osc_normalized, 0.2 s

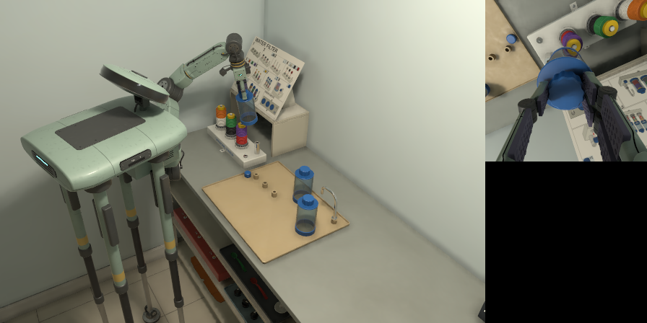R 680 -1 362, 23 0 -97, 63 77 14, 42. Base. Camera -617 -1264 1243, 59 57 -57, 70 -72 0

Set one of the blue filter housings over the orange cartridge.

[0.142, 0.265, 0.006, 0.019, -0.004, -0.001, 0.49, 0.000, 0.000, 0.000]
